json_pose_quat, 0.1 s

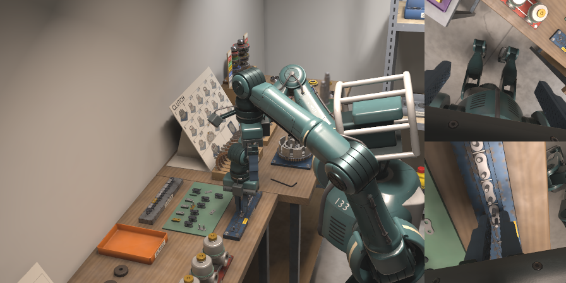R 351 -315 44, 0 0 -100, -92 39 0, 13. L 348 53 441, 0 0 -100, 0 -100 0, 110. Base. Camera 448 1205 1140, -1 -88 -48, -100 4 -6
{"right": {"position": [0.351, -0.315, 0.044], "rotation": [0.001, 0.553, -0.833, 0.002], "gripper": 0.013}, "left": {"position": [0.348, 0.053, 0.441], "rotation": [0.000, 1.000, 0.000, 0.000], "gripper": 0.110}, "base": [0.000, 0.000, 0.000]}

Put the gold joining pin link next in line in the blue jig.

{"right": {"position": [0.351, -0.315, 0.048], "gripper": 0.019}}
